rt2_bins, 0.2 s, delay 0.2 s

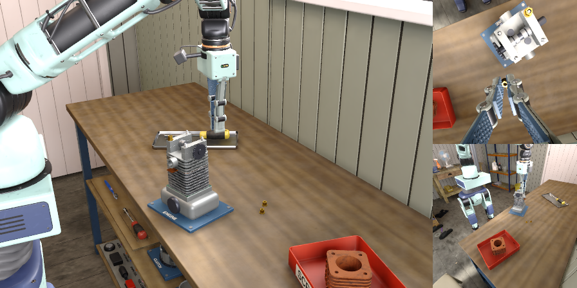R 494 177 252, 0 1 -100, -2 100 1, 9. Base. Camera 97 -823 680, 33 85 -41, 93 -38 -3

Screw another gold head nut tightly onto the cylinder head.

0 120 136 127 129 126 192 254 128 128 128
